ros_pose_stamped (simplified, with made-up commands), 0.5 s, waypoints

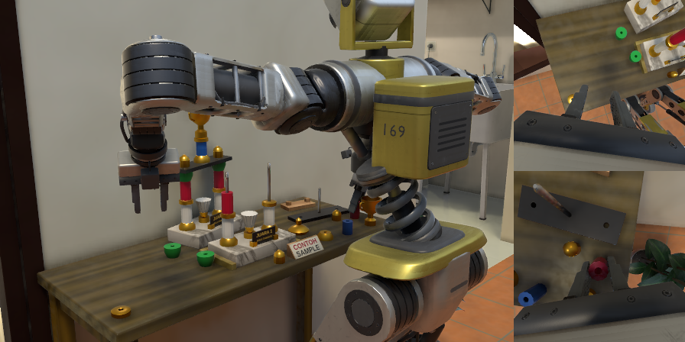R 371 -373 35, 29 10 -95, 32 -95 0, 30. L 318 341 205, 37 -21 -91, -48 -87 0, 40. Base. Camera -617 893 532, 72 -65 -24, -67 -74 -1
right_pose: {position: {x: 0.3710, y: -0.3727, z: 0.0347}, orientation: {x: -0.975, y: -0.160, z: -0.153, w: 0.025}}
right_gripper: {position: 0.0295}
left_pose: {position: {x: 0.3177, y: 0.3412, z: 0.2050}, orientation: {x: 0.945, y: -0.244, z: 0.210, w: 0.055}}
left_gripper: {position: 0.0396}
base: {forward: 0.0000, left: 0.0000, turn_left: 0.000}

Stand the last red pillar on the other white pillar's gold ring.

right_pose: {position: {x: 0.3721, y: -0.3662, z: 0.0526}, orientation: {x: -0.974, y: -0.164, z: -0.153, w: 0.026}}
right_gripper: {position: 0.0000}
